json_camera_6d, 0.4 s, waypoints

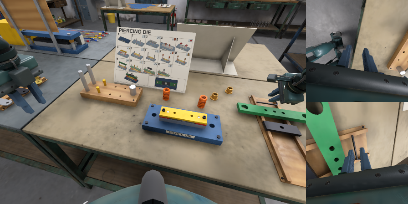R 530 -21 616, 12 31 94, 15 -94 29, 15. L -331 6 387, -1 74 68, 27 -65 71, 30. Base. Head 0 43. Camera 480, 0 -73 -68
{"right": {"position": [0.530, -0.021, 0.616], "rotation": [-0.981, -0.107, 0.160, 0.150, -0.945, 0.291], "gripper": 0.015}, "left": {"position": [-0.331, 0.006, 0.387], "rotation": [-0.963, -0.190, 0.190, 0.268, -0.649, 0.712], "gripper": 0.030}, "base": [0.000, 0.000, 0.000], "head": [-0.001, 0.752]}

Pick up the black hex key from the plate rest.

{"right": {"position": [0.533, -0.005, 0.634], "rotation": [-0.970, -0.164, 0.178, 0.208, -0.940, 0.271], "gripper": 0.015}, "left": {"position": [-0.331, 0.006, 0.387], "rotation": [-0.963, -0.190, 0.190, 0.268, -0.649, 0.712], "gripper": 0.030}, "base": [0.000, 0.000, 0.000], "head": [0.000, 0.752]}
